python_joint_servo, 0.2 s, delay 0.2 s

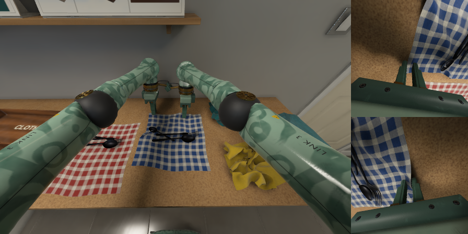R joints 96 -12 -89 15 130 -114 -23, 629 -45 838, -19 2 -98, 98 -5 -19, 14. L joints 95 -4 -74 18 117 -120 -30, 647 113 843, -19 0 -98, -98 4 19, 14. Torso joints 229. Base. Head 0 46. Camera 195 0 1264, 70 0 -72, 0 -100 0
right.servo_j([1.682, -0.202, -1.558, 0.262, 2.265, -1.998, -0.398])
right.gripper.move(0.014)
left.servo_j([1.653, -0.067, -1.297, 0.322, 2.039, -2.097, -0.517])
left.gripper.move(0.014)
torso.move(0.229)
base.move(0.000, 0.000, 0.000)
head.move(0.001, 0.799)

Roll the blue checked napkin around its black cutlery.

right.servo_j([1.726, -0.046, -1.600, 0.602, 2.141, -1.813, -0.307])
right.gripper.move(0.017)
left.servo_j([1.646, 0.094, -1.325, 0.679, 1.947, -1.969, -0.403])
left.gripper.move(0.017)
